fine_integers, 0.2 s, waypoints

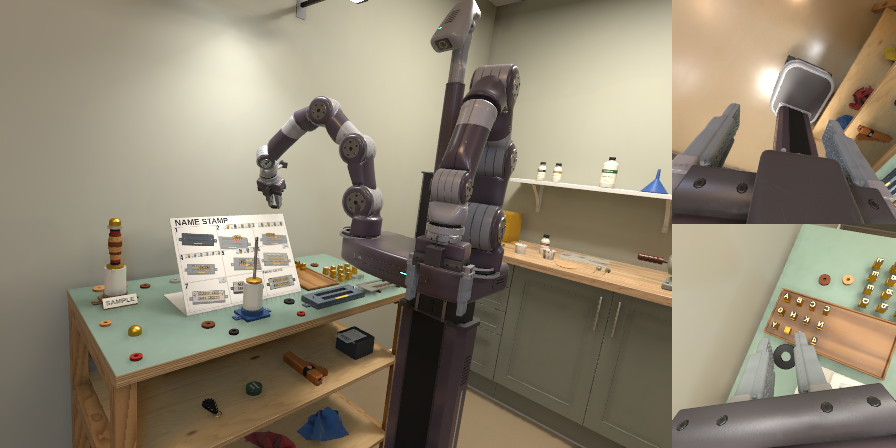R 85 -632 1156, -48 -38 -79, -53 85 -8, 25. L 274 231 1102, -1 0 -100, 20 -98 -1, 94. Base. Camera 915 606 1363, -68 -72 -18, -74 67 10
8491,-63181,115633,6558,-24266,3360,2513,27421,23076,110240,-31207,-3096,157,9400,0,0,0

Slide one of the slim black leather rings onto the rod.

13691,-60916,116630,8039,-23892,4274,0,27434,23097,110227,-31233,-3099,171,9400,1,0,2
